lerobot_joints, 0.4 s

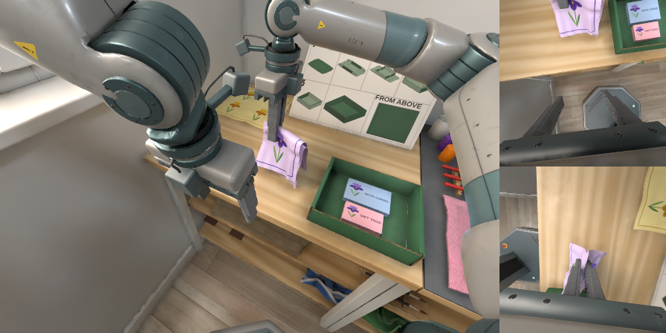R joints 100 35 -81 107 -77 102 -153, 558 -154 119, 0 0 -100, 73 -68 0, 9. L joints 143 14 -111 137 -67 48 -109, 359 -12 132, 18 -15 -97, -63 -78 0, 90. Torso joints 498. Base. Head -10 45. Camera 134 -15 446, 70 -12 -71, -17 -98 0
{"right_j1.pos": 100.3, "right_j2.pos": 34.9, "right_j3.pos": -80.8, "right_j4.pos": 106.7, "right_j5.pos": -77.4, "right_j6.pos": 102.0, "right_j7.pos": -153.3, "right_grip.pos": 7, "left_j1.pos": 143.3, "left_j2.pos": 13.9, "left_j3.pos": -110.6, "left_j4.pos": 137.0, "left_j5.pos": -67.3, "left_j6.pos": 48.0, "left_j7.pos": -108.5, "left_grip.pos": 70, "t1.pos": 498.1, "forward.pos": 0.0, "left.pos": 0.0, "turn_left.pos": 0.0, "pan.pos": -10.0, "tilt.pos": 44.9}

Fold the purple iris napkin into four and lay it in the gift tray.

{"right_j1.pos": 101.9, "right_j2.pos": 35.0, "right_j3.pos": -79.8, "right_j4.pos": 106.0, "right_j5.pos": -75.5, "right_j6.pos": 103.7, "right_j7.pos": -152.7, "right_grip.pos": 4, "left_j1.pos": 143.3, "left_j2.pos": 13.9, "left_j3.pos": -110.6, "left_j4.pos": 137.0, "left_j5.pos": -67.4, "left_j6.pos": 48.0, "left_j7.pos": -108.5, "left_grip.pos": 70, "t1.pos": 498.1, "forward.pos": -0.1, "left.pos": 0.0, "turn_left.pos": 0.0, "pan.pos": -9.9, "tilt.pos": 44.9}
